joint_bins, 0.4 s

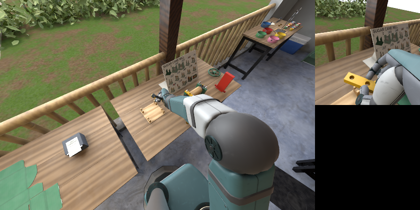R joints -74 33 107 -8 48, 198 623 1023, -34 43 -83, 79 61 0, 7, tips 18 31 107, 18 61 109, 6 45 64. Torso joints 690. Base. Head 60 57. Camera -25 234 1628, 27 47 -84, 87 -50 0

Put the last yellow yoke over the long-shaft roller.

134 133 121 131 128 0 128 128 128 128 128 128 128 128 128 128 128 128 128 128 128
